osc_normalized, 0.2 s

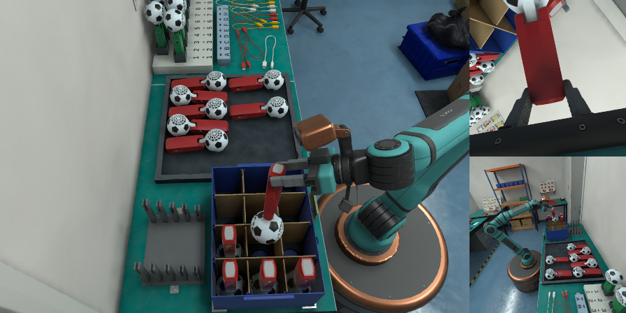R 516 161 369, 92 -10 -38, 26 89 39, 48. Base. Camera 596 547 1014, 2 -55 -83, -100 -4 0

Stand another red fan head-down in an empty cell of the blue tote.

[0.050, 0.241, 0.042, -0.321, 0.010, 0.262, 0.30, 0.000, 0.000, 0.000]
